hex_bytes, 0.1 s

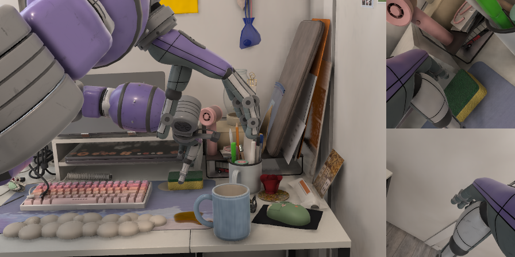R 10 152 608, 0 100 0, 100 0 -2, 96, tips 15 -12 123, 21 106 124, 4 106 125, -13 107 122. L -37 409 1180, -24 96 14, -23 8 -97, 70, tips 15 12 123, 16 -101 125, 6 -44 75, -10 -40 66. Camera 464, -1 24 97, 100 5 0

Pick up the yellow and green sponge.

80180080080080080000080080080080080080080080080080080080080A7C984D800800800457800800800800800800800800800800800800
